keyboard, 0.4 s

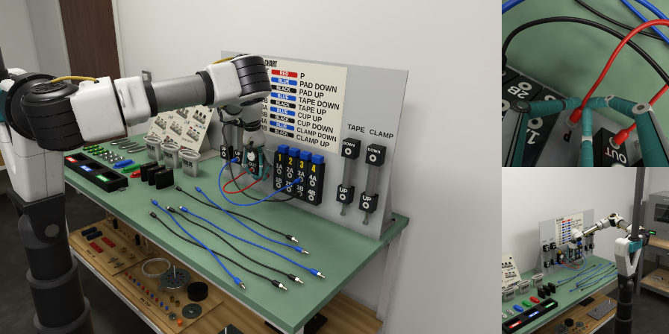R 44 558 1244, 16 97 17, -73 0 68, 6, tips 0 -13 199, 8 4 199, -3 5 197. Base. Camera 668, 1 38 92, 100 -1 0

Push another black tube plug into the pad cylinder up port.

> a1 r1 s1 z18 thumb 0 -3 0 index 3 1 0 middle -6 3 0
